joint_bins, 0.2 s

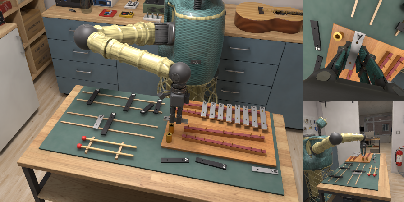R joints 114 43 74 109 106 86 -18, 694 -145 124, 0 -1 -100, -99 16 0, 23. Torso joints 506. Base. Camera 1680 -252 977, -79 0 -61, -1 100 1

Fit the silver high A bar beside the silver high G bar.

135 125 123 139 132 123 197 33 128 128 128 128
